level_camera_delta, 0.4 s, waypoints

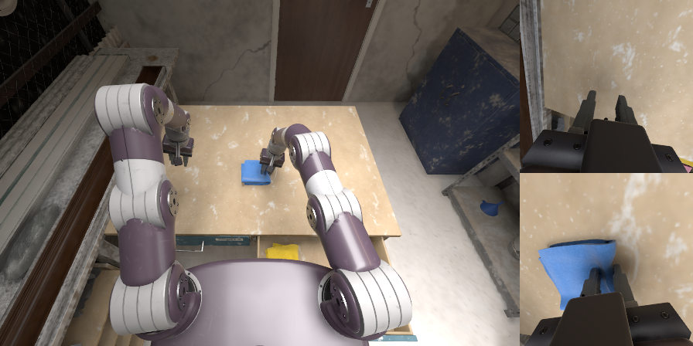R 29 809 574, -22 97 1, 97 22 -6, 24. L -301 660 514, -26 96 6, 96 26 1, 35. Base. Head 0 55. Camera 1650, 0 82 57, 100 0 0

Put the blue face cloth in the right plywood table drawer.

R496501500500500507490 L500500500 B500500500 E499500
